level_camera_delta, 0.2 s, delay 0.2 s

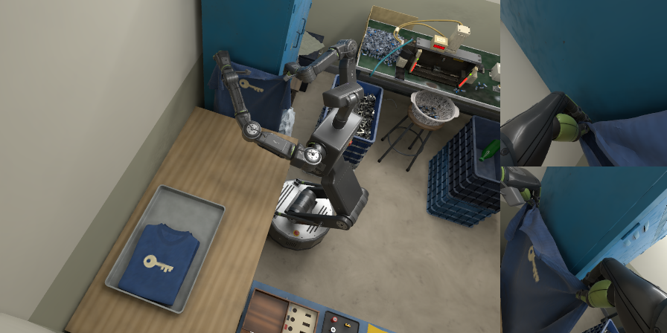R 311 1273 1391, -11 96 28, -36 -30 89, 0, tips 15 41 125, 22 53 126, 3 47 125, -12 47 121, -28 49 109. L -37 1271 1497, -23 68 70, 20 73 -65, 0, tips 12 -43 124, 22 -49 125, 3 -52 126, -12 -47 122, -28 -48 109. Base. Camera 2490, 8 84 53, 100 -9 0

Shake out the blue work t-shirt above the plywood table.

R499569499495500499500t505536481i496477490m502491495 L498569499495503499500t507466482i496520491m502511494 B500500500
